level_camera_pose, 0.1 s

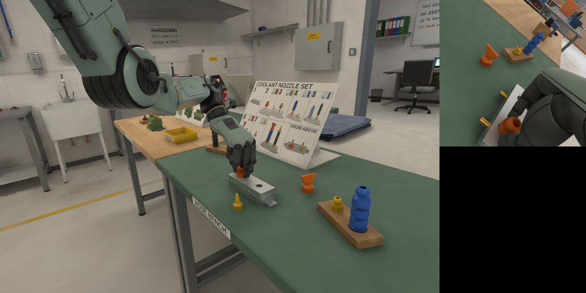R 42 304 653, 1 100 1, 61 0 -79, 13, tips 20 33 149, 21 76 150, 8 54 76, -14 52 67. Camera 1200, -3 33 94, 100 8 0
R510576413501600501561500421013t500500500i500500500m500500500r500500500

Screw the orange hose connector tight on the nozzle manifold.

R510576413500600500533500406000t501519495i503479493
